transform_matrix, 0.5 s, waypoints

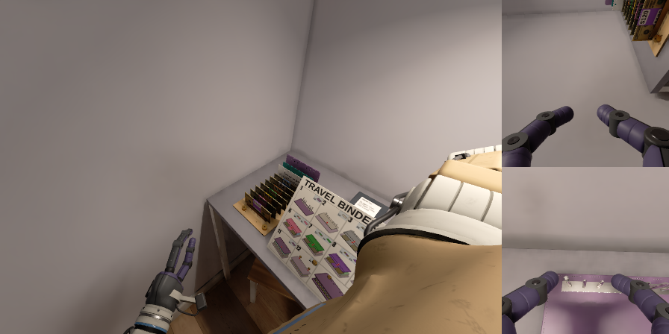R -114 -849 58, 1 -64 -77, -100 -1 0, 53, tips 0 -35 146, 0 34 147. L 369 -105 229, 66 -75 0, 0 0 -100, 23, tips 0 20 146, 0 -20 147. Base. Head -40 39. Camera 77 -59 667, 59 -50 -63, -65 -76 0
right matrix: 0.009 -1.000 0.006 -0.114 -0.767 -0.011 -0.642 -0.849 0.642 0.001 -0.767 0.058; gripper: 0.053; thumb: 0.000 -0.035 0.146; index: 0.000 0.034 0.147
left matrix: -0.754 -0.004 0.657 0.369 -0.657 0.000 -0.754 -0.105 0.003 -1.000 -0.003 0.229; gripper: 0.023; thumb: 0.000 0.020 0.146; index: 0.000 -0.020 0.147
base: 0.000 0.000 0.000
head: -0.701 0.681

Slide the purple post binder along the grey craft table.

right matrix: 0.001 -1.000 0.001 -0.114 -0.764 -0.002 -0.645 -0.849 0.645 0.000 -0.765 0.039; index: 0.000 0.035 0.146
left matrix: -0.754 -0.004 0.657 0.369 -0.657 -0.001 -0.754 -0.105 0.003 -1.000 -0.002 0.230
base: 0.000 0.000 0.001
head: -0.699 0.681
